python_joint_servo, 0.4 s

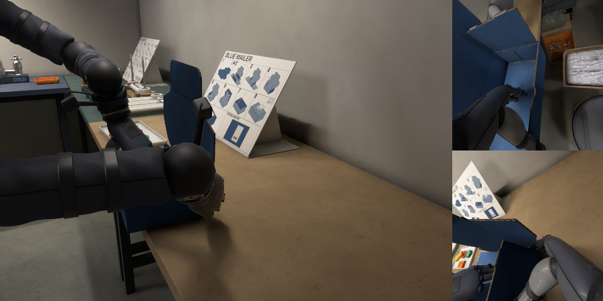R joints -1 46 2 86 100 -71 21, 449 -318 880, -21 90 -38, 89 2 -45, 96, tips 16 -30 115, 22 103 125, 4 109 125, -13 109 121, -28 104 102. L joints 58 -2 -91 89 46 -77 39, 369 -150 838, -19 28 -94, -57 75 34, 96, tips 16 12 123, 21 -106 124, 4 -114 124, -13 -107 122, -28 -104 102. Torso joints 743. Base. Camera 248 -892 1170, 43 84 -34, 89 -45 1
right.servo_j([-0.018, 0.807, 0.037, 1.498, 1.738, -1.233, 0.360])
right.gripper.move(0.096)
right.move_thumb(0.016, -0.030, 0.115)
right.move_index(0.022, 0.103, 0.125)
right.move_middle(0.004, 0.109, 0.125)
right.move_ring(-0.013, 0.109, 0.121)
right.move_little(-0.028, 0.104, 0.102)
left.servo_j([1.009, -0.042, -1.584, 1.545, 0.808, -1.350, 0.686])
left.gripper.move(0.096)
left.move_thumb(0.016, 0.012, 0.123)
left.move_index(0.021, -0.106, 0.124)
left.move_middle(0.004, -0.114, 0.124)
left.move_ring(-0.013, -0.107, 0.122)
left.move_little(-0.028, -0.104, 0.102)
torso.move(0.743)
base.move(0.000, 0.000, 0.000)

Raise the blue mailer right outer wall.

right.servo_j([-0.029, 0.811, 0.040, 1.511, 1.740, -1.235, 0.371])
right.move_thumb(0.017, -0.030, 0.115)
right.move_index(0.022, 0.101, 0.125)
right.move_middle(0.003, 0.100, 0.125)
right.move_ring(-0.011, 0.101, 0.124)
right.move_little(-0.029, 0.104, 0.102)
left.servo_j([1.022, -0.056, -1.601, 1.483, 0.896, -1.347, 0.613])
left.move_thumb(0.015, 0.010, 0.123)
left.move_middle(0.006, -0.106, 0.127)
left.move_ring(-0.012, -0.106, 0.122)
torso.move(0.742)
